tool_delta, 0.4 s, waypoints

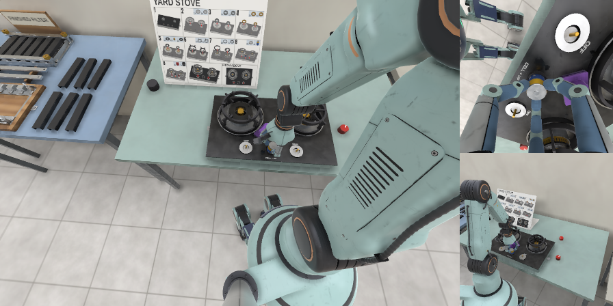R 165 578 290, 1 100 0, 3 0 100, 27, tips 0 -21 145, 19 11 146, -19 11 146. Base. Head -17 66. Camera 664, 0 91 41, 100 0 0

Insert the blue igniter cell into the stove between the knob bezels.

R500500510500501500485t500513494i483490490m518490490 B500500500 E499499
